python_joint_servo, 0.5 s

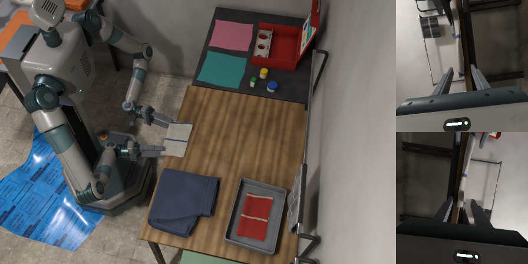R joints 38 35 -115 111 -64 -89 24, 494 -117 806, 98 21 -4, 4 0 100, 55. L joints 26 31 -97 108 -68 -78 14, 495 58 805, 98 -21 -4, -4 0 -100, 55. Torso joints 760. Base. Camera 920 -982 2436, -14 53 -84, 98 22 -2
right.servo_j([0.669, 0.618, -2.006, 1.938, -1.124, -1.555, 0.419])
right.gripper.move(0.055)
left.servo_j([0.446, 0.540, -1.692, 1.893, -1.192, -1.368, 0.251])
left.gripper.move(0.055)
torso.move(0.760)
base.move(0.000, 0.000, 0.000)

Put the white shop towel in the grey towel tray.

right.servo_j([0.671, 0.617, -2.003, 1.937, -1.119, -1.551, 0.420])
left.servo_j([0.450, 0.540, -1.691, 1.891, -1.184, -1.364, 0.251])
